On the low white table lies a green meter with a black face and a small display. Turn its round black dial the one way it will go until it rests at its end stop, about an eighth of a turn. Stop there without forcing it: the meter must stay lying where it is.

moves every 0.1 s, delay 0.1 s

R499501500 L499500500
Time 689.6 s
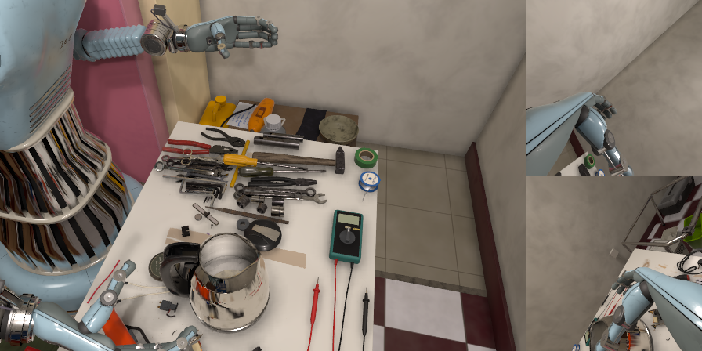C549 R459647314562506578569544442108t516523626i525655627m507655627r489656622l472656603e339644340 L491629464554501416416509447108t516477626i525345627m507345627r489344622l472344603e361646492

hold
Lr500512503l500503502
L499501499r499548501l502530515
Li501500500r500579478l507571508
Lr501576450l509588473
Lr501545452l505561449
Lr502514471l502525457
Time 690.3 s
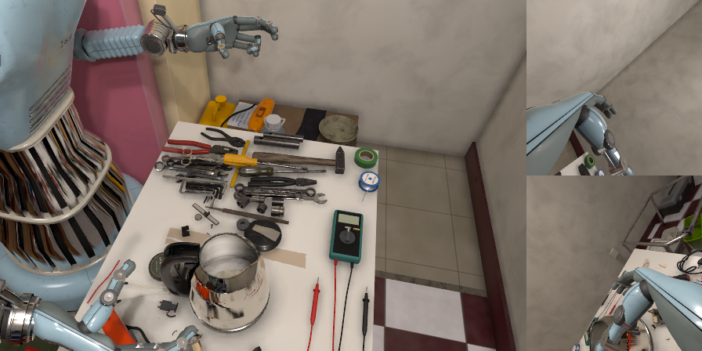C549 R459647315562506578569544442108t516523626i525655627m507655627r489656622l472656603e339644340 L491629464554501416416509447108t516477626i526345627m507345627r488422603l478415612e361646492

Lr501502495l500502478
Lr501501497l501501492
Ll501500494
L500500499t500496500i500505500m500505500
L508501493501500500500t500492502i500512500m500512500
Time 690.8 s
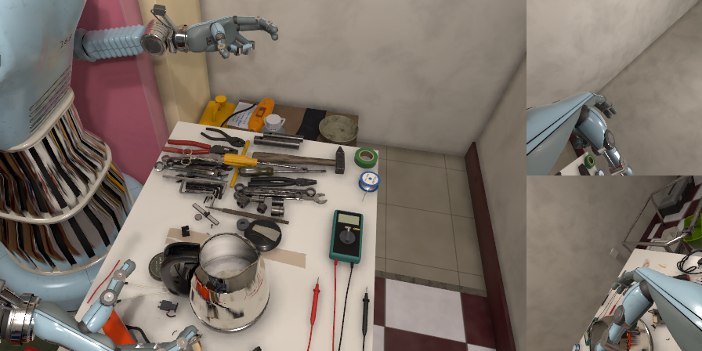C549 R459647315562506578569544442108t516523626i525655627m507655627r489656622l472656603e339644340 L491629464554501416416509447108t516477626i526345627m507345627r490437573l479439564e361646492

L517502484503500500500t500490501i500512500m500512500r500500499
L526505474506501500500t500490500i500512500m500512500
L531507465509502500500t500487500i500512500m500512500
L531510461511502501500i500512500m500512500
L528513460513502501500i500512500m500512500
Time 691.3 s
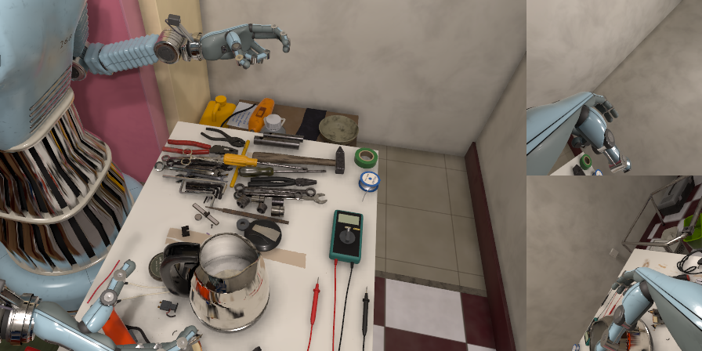C549 R459647315562506578569544442108t516523626i525655627m507655627r489656622l472656603e339644340 L502631453552508415415514449086t516464629i526362627m506362627r491437572l479439563e375656485

L525516459515502501500t500494498i500512500m500512500
L524518458517503501500t500495500i500512500m500512500
R499501499 L522519458518503501500t500489500i500512500m500512500
L520520460518503502500t500488500i500511500m500512500e532505485
L517521461518503502500t500488500i500505500m500505500e532503491
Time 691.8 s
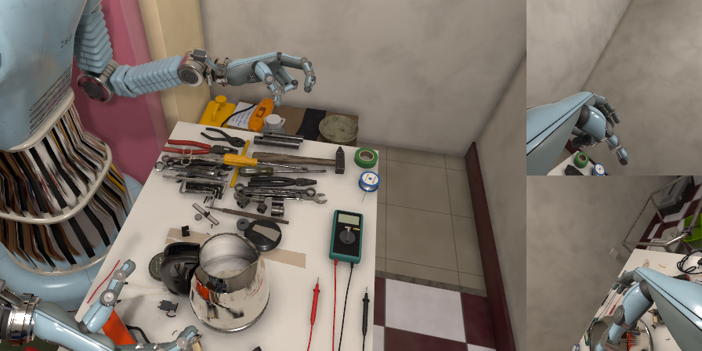C549 R459647314562506578569544442108t516523626i525655627m507655627r489656622l472656603e339644340 L517641430548533419413526459056t516454628i526381627m506381627r491437572l479439563e393663473

L516521463518503501500t500488499i500504500m500504500e534501499
L515520465517503501500t500489499e536500504
L514520466517503501500t500500499e538497505
L513520468518504501500t500495500i499506499m500506499r500500497l501500498e540495506
L512519470518504502500t500499500i500501500m500501500r500499500l501500500e538494502
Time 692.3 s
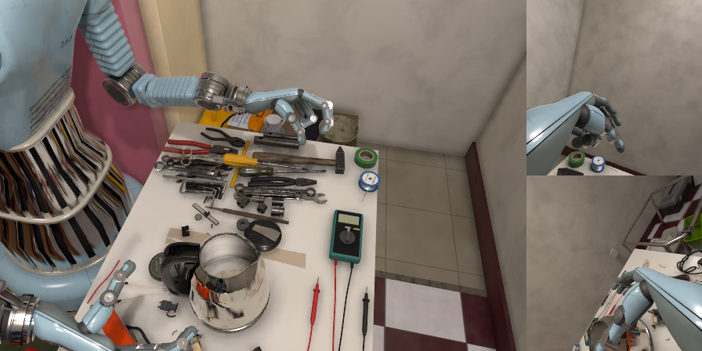C549 R459647314562506578569544442108t516523626i525655627m507655627r489656622l472656603e339644340 L526653410543560432410536475032t516437627i526388627m506388627r491437572l479439563e411663471

L511519473518503502500t500492499i499504499m500503499r500500498l501500498e535494495
L510517475518503502500t500498499i500497500m500497500r500500501l501500501
L509516476517503504500t500498499
L508516477517503504500i501497501
L508516479517504504500
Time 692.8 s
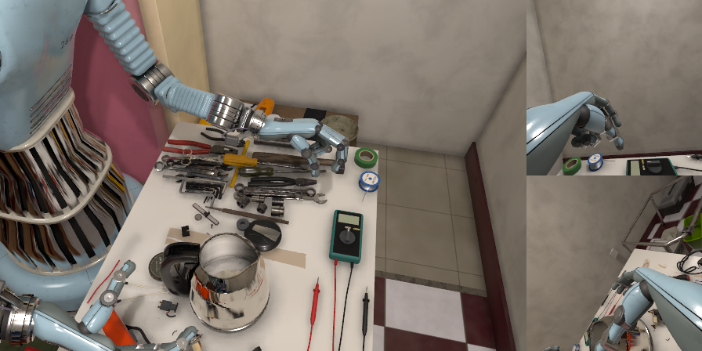C549 R459647314562506578569544442108t516523626i525655627m507655627r489656622l472656603e339644340 L532664396536581454407537493027t516433626i525390627m506389627r491437571l480439562e428660468

L508515480517504505500t500501500
L508514481517504505500
L507514482516504505500
L508515483516504505500e526485482
L509518482514503505500e529481483
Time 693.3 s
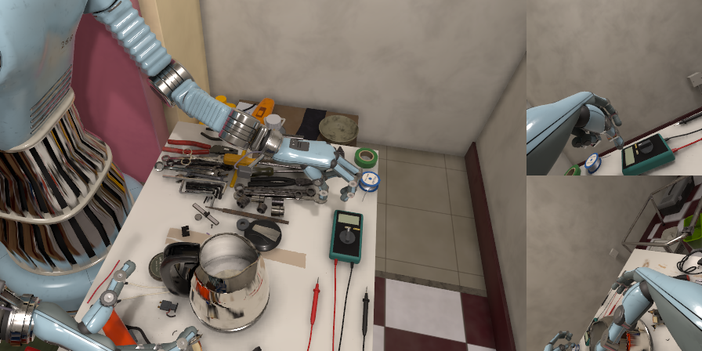C549 R459647314562506578569544442108t516523626i525655627m507655627r489656622l472656603e339644340 L537674386526595482405528511028t516432626i526389628m506389627r491437571l480439562e442654459

L511522482510502505500e530478484
L512525483505501505500e527478484
L511521488502500503500e518484485
L507515493500500502500
L503508496
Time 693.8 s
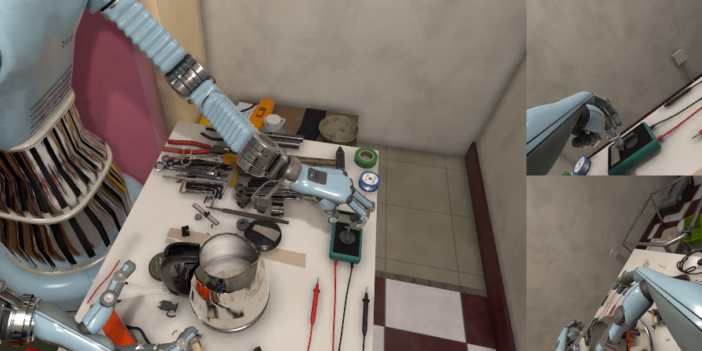C549 R459648314562506578569544442108t516523626i525655627m507655627r489656622l472656603e339644340 L543686378517599498403517518028t516433626i526389628m506389627r491437571l480439562e455644450

hold
hold
hold
hold
L503503499501500502500
L508507498501500504500
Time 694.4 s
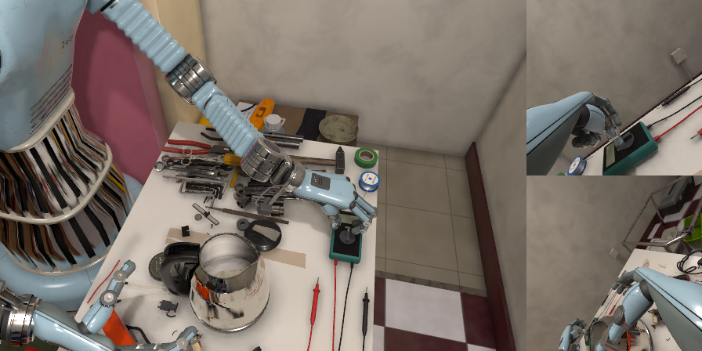C549 R459647314562506578569544442108t516523626i525655627m507655627r489656622l472656603e339644340 L544688377515599497403516518028t516433626i526389628m506389627r491437571l480439562e456644449

L508509498501500506500
L505510500501500506500t500498502i500505500m500504501
L502509500t500496500
L500508500500500501500t500495500i500505500m500505501
L499505500t500495499i500506500m500505500
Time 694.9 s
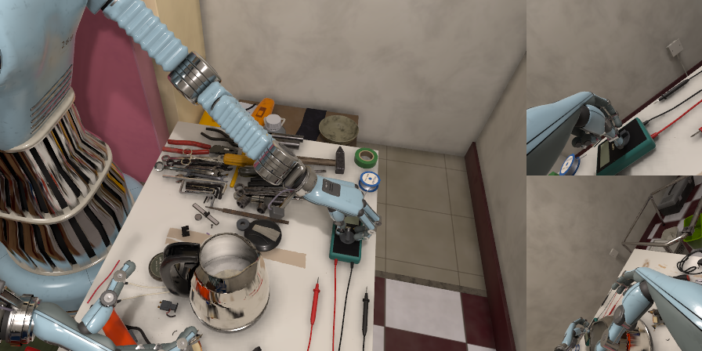C549 R459647314562506578569544442108t516523626i525655627m507655627r489656622l472656603e339644340 L547693376507600499402507518021t516430627i526393628m506392628r491437571l480439562e459640444

L499503500i500506500m500505500
L499502500i500506500m500505500
L500501500i500506500m500505500
Lt500497500i500506500m500505500
L500500500t500495500i500506500m500505500
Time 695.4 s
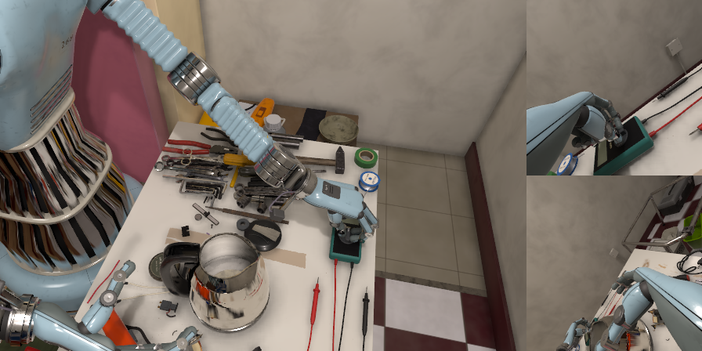C549 R459647314562506578569544442108t516523626i525655627m507655627r489656622l472656603e339644340 L547694376507600499402507518008t517425626i526401628m506399628r491437571l480439562e459640443

L500500500t500496500i499500500m500505500
L500501500t500505501i499502499m500500499
Lt500498499i498506498m500503498r499500498l500500499
Lt501490496i498511496m500507496r500500496l501500497
Lt501483493i497512496m500510496l501500496
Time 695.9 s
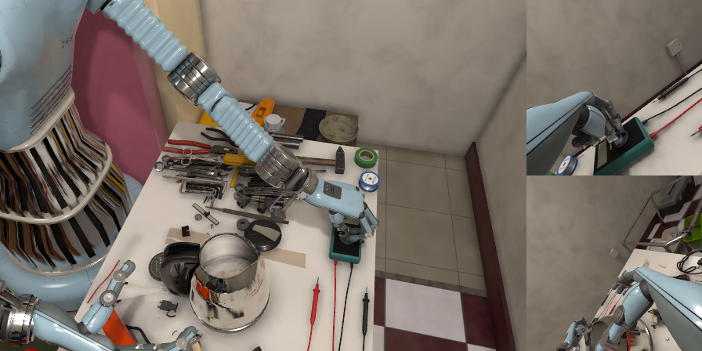C549 R459647314562506578569544442108t516523626i525655627m507655627r489656622l472656603e339644340 L548694376507600499402507518005t516425627i525405627m506403627r491437571l479439562e459639443

L499500501r500500496
L499500501t502482491i497514496m499512497r499500496l501500497
L498504501r499500496l501500497
L497508502r500500496l500500497
L496511502r500500496l500500497
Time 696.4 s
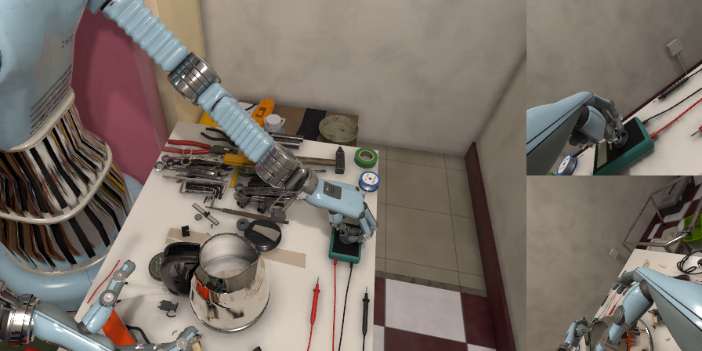C549 R459647314562506578569544442108t516523626i525655627m507655627r489656622l472656603e339644340 L548695376507600498402507518002t516424626i527407627m508405627r491438565l479439556e459639443

L495514503501501500500
L495514503501504501500r499500497l500500497
L496514503501508502500
R501501500 L496514503501512501500t502483492r499499498l500499497
L495514503501513501500
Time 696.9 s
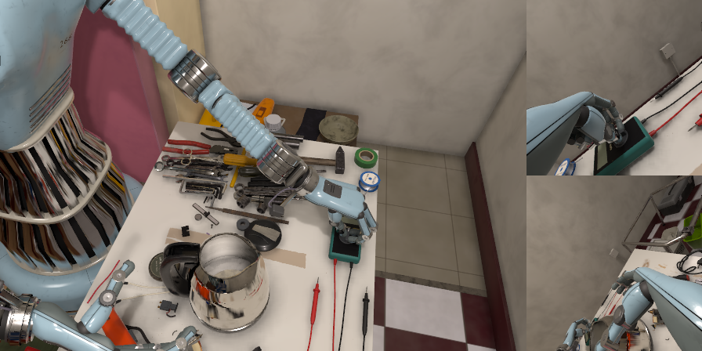C549 R458647314562506578569544442108t516523626i525655627m507655627r489656622l472656603e339644340 L547695376507600498404507526002t516424626i528406627m508405627r490439560l478438553e459639445

L496514503501514502500
L496514502502515502500r500498499
L495514502502515501500
L495514503501514501500
L495514503501514502500m498512496r499498499
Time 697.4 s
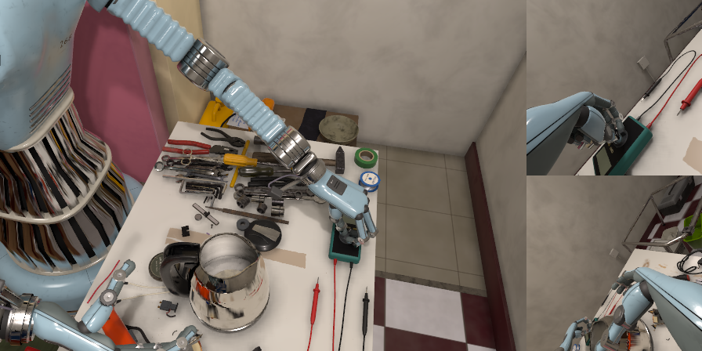C549 R459647315562506578569544442108t516523626i525655627m507655627r489656622l472656603e339644340 L547695376505600497415506552002t516424626i528407627m508405627r491437559l478438551e464637453

L495514503502514502500
L495514503502514502500
L495514503501513502500e513483501
L495514503501512501500
L496514504502511501500
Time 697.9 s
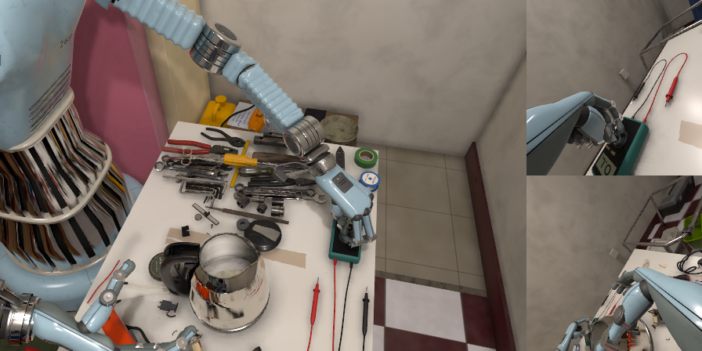C549 R459647315562506578569543442108t516523626i525655627m507655627r489656622l472656603e339644340 L547695375503600497433504574001t514424626i527408627m507404627r490435558l478438551e472627456

L496514504502511501500
L496514504502510501500
R500502499 L495514503501508501500
L495514503501507500500
L494514503501505500500
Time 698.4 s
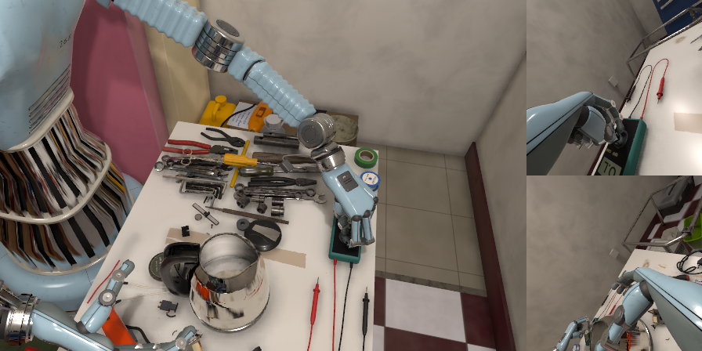C549 R458647314562506578569544442108t516523626i525655627m507655627r489656622l472656603e339644340 L547695375501600497445503583002t516425626i527407627m507406627r490435558l478438551e473624453

L494514503501504500500
hold
hold
L495514504
R500502500
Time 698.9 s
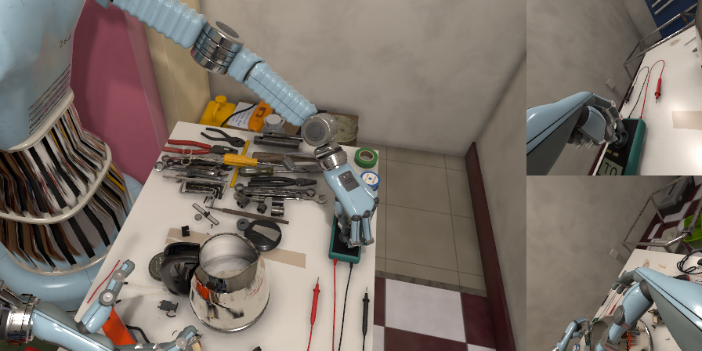C549 R458647314562506578569543442108t516523626i525655627m507655627r489656622l472656603e339644340 L547695375501600497448503585002t517425626i527407627m507406627r490435558l478438551e473624451

hold
Lt501486494i496510497m499508497
L495512504502498500500t500495498i498503499m500503499
L496511504502496500500t500501500i500499500m500499500
L496508503t500503500i500497500m500497500
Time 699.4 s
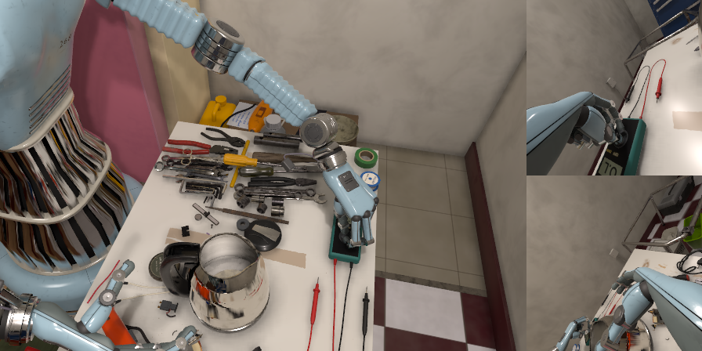C549 R458647314562506578569544442108t516523626i525655627m507655627r489656622l472656603e339644340 L547695375501600498446502584003t517425626i527407627m507406627r490435558l478438551e473624451

L497505503t500504502i501495500m500495500
L497503502t499524501i499482500m500485500r500503504l501502504
L497501502t500526500i499470499m499476501r501503506l501501503
L497500502t501520499i499477500m499478501r500500507l501501507
L498496501t501506500i499486500m500485500r500500505l501500504
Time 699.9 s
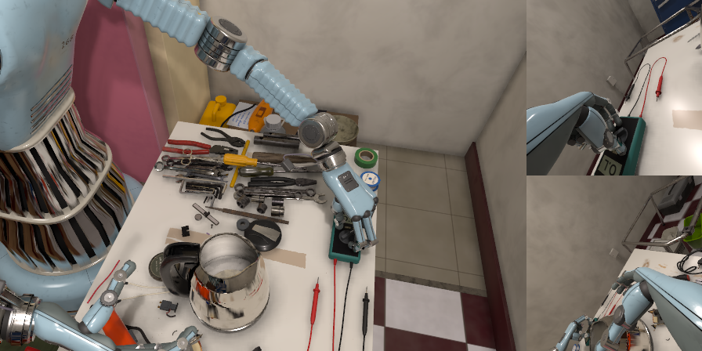C549 R459648314562506578569544442108t516523626i525655627m507655627r489656622l472656603e339644340 L547695376501600499445501583046t517446627i527383627m507386628r491438562l478439554e474624454

L497493501t499501501i499498500
L497491501t499497500r500500503l501500502
L497485501499498499500r500500503l501500502
L496480502497496498500l501500502
R499501500 L492479504495493496500r500500503l501500502
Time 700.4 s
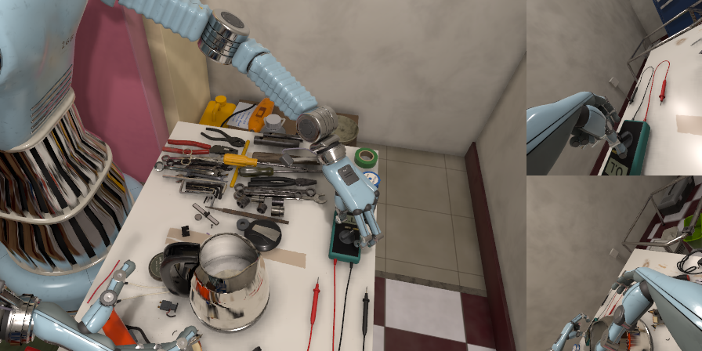C549 R459647314562506578569544442108t516523626i525655627m507655627r489656622l472656603e339644340 L547689376503600498443503582053t517446628i526376627m507376627r491437568l479439560e475622459

L488481505494491495500r500500503l501500502e495506528
L484482505492489493500l501500502e483523526
L483482507491487492500e471538520
L481483511491486491500l501500501
L478484514491487491500
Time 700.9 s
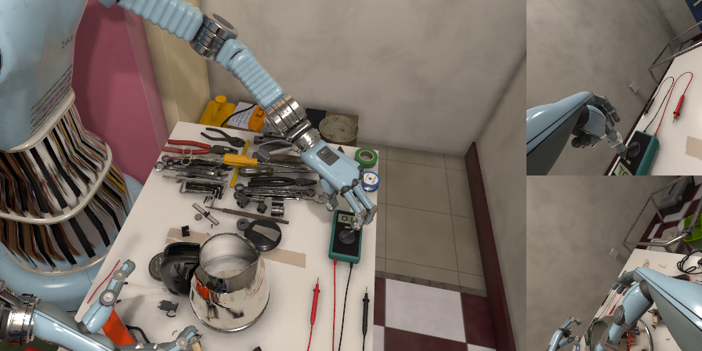C549 R459647314562506578569544442108t516523626i525655627m507655627r489656622l472656603e339644340 L541678379517598486430522567053t517445628i526376627m507376627r491437571l479439562e468632474

L476487516493490494500m500501500
L477490515496493496500
L486495508
L495501502500499500500
hold
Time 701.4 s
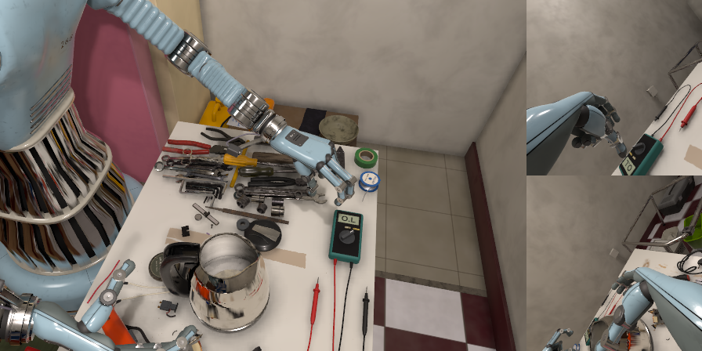C549 R459647315562506578569544442108t516523626i525655627m507655627r489656622l472656603e339644340 L532671386528594480424535555052t517445628i526376627m507377627r491437572l480440563e450647480

hold
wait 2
L498501500
L498502500
hold
hold
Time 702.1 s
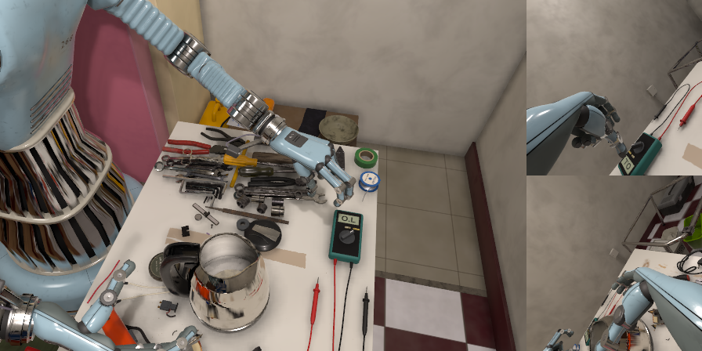C549 R459647314562506578569544442108t516523626i525655627m507655627r489656622l472656603e339644340 L531672385528594480423534555052t517445628i526376627m507377627r491437572l480440563e450647480

hold
hold
hold
hold
hold
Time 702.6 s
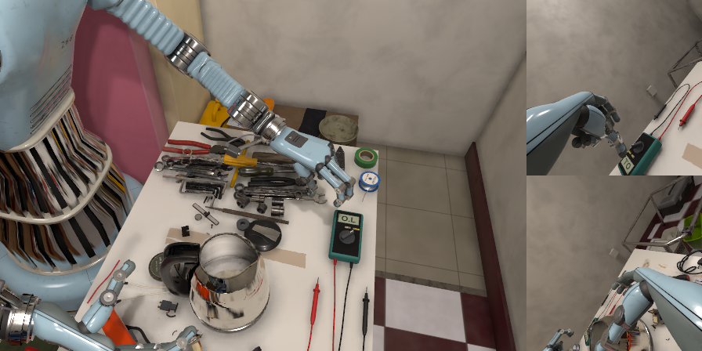C549 R459647314562506578569544442108t516523626i525655627m507655627r489656622l472656603e339644340 L531672385528594480423534555052t517445628i526376627m507377627r491437572l480440563e450647480

hold
hold
hold
hold
hold
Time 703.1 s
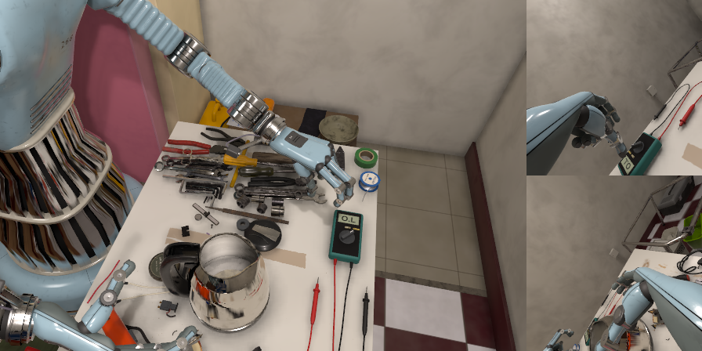C549 R459647314562506578569544442108t516523626i525655627m507655627r489656622l472656603e339644340 L531672385528594480423534555052t517445628i526376627m507377627r491437572l480440563e450647480

done
